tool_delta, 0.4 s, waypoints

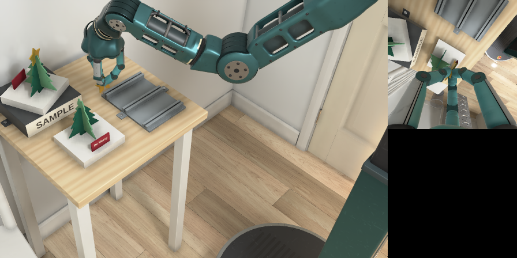R -168 784 935, -3 100 2, 74 4 -68, 0, tips 0 -11 153, 5 3 151, -5 3 152. Base. Camera 983, 5 71 70, 100 -7 0

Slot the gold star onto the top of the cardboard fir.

R445475513501500500508t500518489i483490488m519489486 B500500500
